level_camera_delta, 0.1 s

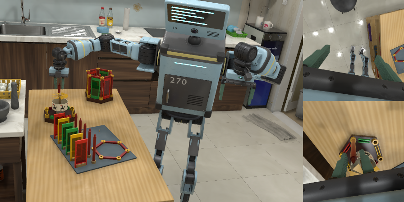R -472 861 2010, 0 100 0, 100 0 9, 30. L 421 564 1380, 0 100 0, -99 0 15, 110. Base. Camera 1025, 5 41 91, 99 -11 0

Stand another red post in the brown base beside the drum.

R501466499500500500500 L500501500500500500500 B500500500
